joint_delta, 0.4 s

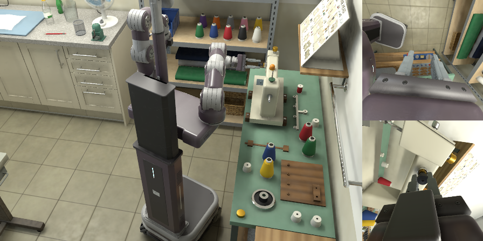R joints -26 68 7 65 92 -92 -166, 605 -176 232, 38 -93 0, 56 23 80, 26. L joints 15 -13 3 134 0 48 -92, 298 251 327, 13 3 -99, 97 22 14, 44. Torso joints 730. Base. Camera -1084 -850 1418, 60 44 -67, 56 -82 -4

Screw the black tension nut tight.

R501494525474499499818475 L499502500499500500501500 B500500500
